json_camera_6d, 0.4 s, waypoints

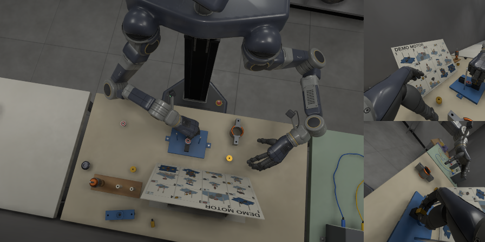R 35 49 1118, 2 43 90, 99 14 -8, 8, tips 15 34 124, 23 57 125, 6 57 125, -10 43 56, -22 42 51. L 294 122 1000, -62 17 77, 48 -70 54, 96, tips 15 12 123, 21 -106 124, 4 -106 125, -13 -107 122, -28 -104 102. Base. Camera 2010, -1 -27 -96
{"right": {"position": [0.035, 0.049, 1.118], "rotation": [0.162, -0.892, 0.422, 0.987, 0.139, -0.085], "gripper": 0.008, "thumb": [0.015, 0.034, 0.124], "index": [0.023, 0.057, 0.125], "middle": [0.006, 0.057, 0.125], "ring": [-0.010, 0.043, 0.056], "little": [-0.022, 0.042, 0.051]}, "left": {"position": [0.294, 0.122, 1.000], "rotation": [-0.624, -0.698, -0.351, 0.477, -0.697, 0.536], "gripper": 0.096, "thumb": [0.015, 0.012, 0.123], "index": [0.021, -0.106, 0.124], "middle": [0.004, -0.106, 0.125], "ring": [-0.013, -0.107, 0.122], "little": [-0.028, -0.104, 0.102]}, "base": [0.000, 0.000, 0.000]}

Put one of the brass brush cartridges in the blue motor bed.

{"right": {"position": [0.034, 0.051, 1.124], "rotation": [0.161, -0.894, 0.418, 0.987, 0.141, -0.079], "gripper": 0.000, "thumb": [0.018, 0.056, 0.116], "index": [0.021, 0.045, 0.121], "middle": [0.005, 0.047, 0.120], "ring": [-0.010, 0.043, 0.055], "little": [-0.021, 0.042, 0.051]}, "left": {"position": [0.294, 0.120, 1.000], "rotation": [-0.624, -0.698, -0.350, 0.477, -0.696, 0.537], "gripper": 0.096, "thumb": [0.015, 0.012, 0.123], "index": [0.021, -0.106, 0.124], "middle": [0.004, -0.106, 0.125], "ring": [-0.013, -0.107, 0.122], "little": [-0.028, -0.104, 0.102]}, "base": [0.000, 0.000, 0.000]}
